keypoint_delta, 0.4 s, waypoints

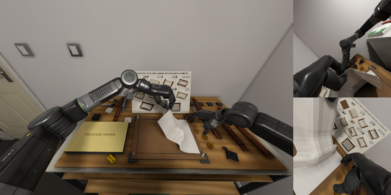R 280 443 337, -1 100 1, -37 -1 93, 70, tips 15 5 125, 24 89 126, 6 90 125, -10 40 66, -22 39 60. L 109 302 341, 49 87 -7, -86 49 12, 0, tips 15 -35 123, 23 -46 123, 6 -44 123, -10 -43 56, -22 -41 51. Base. Head 0 30. Camera 531, 0 59 81, 100 0 0

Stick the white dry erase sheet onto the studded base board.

R460528500499500505502500496t500500500i500500500m500500500r500500500l501499500 L500500499501501501501501501t500469486i495515491m497518486r500500500l500500500 B500500500 E499500
